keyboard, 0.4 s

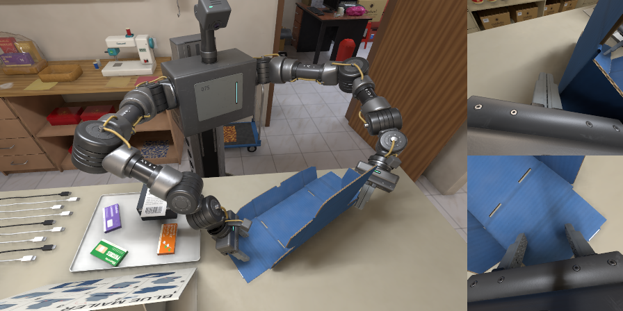R 29 686 329, 52 85 -2, -3 0 -100, 66. L 371 571 399, -50 58 -65, -79 0 61, 0. Base. Camera 1544, -1 68 73, 100 1 0

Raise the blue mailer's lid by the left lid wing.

L> d73 f19 w34 i4 q13 l2 z5
